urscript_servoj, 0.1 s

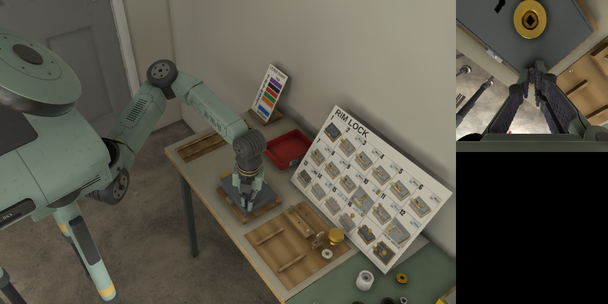R joints -29 109 85 121 71 84 -129, 563 -225 66, -1 0 -100, 62 -79 0, 7. Torso joints 545. Base. Camera 21 -814 1106, 43 55 -72, 77 -63 -1
servoj([-0.5100, 1.9050, 1.4841, 2.1053, 1.2327, 1.4731, -2.2577])
rq_move(239)
set_torso([0.545])
set_base([0.000, 0.000, 0.0000])

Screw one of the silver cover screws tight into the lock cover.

servoj([-0.5133, 1.8429, 1.4485, 2.1120, 1.2699, 1.5295, -1.7846])
rq_move(255)
set_base([0.000, 0.000, -0.0001])
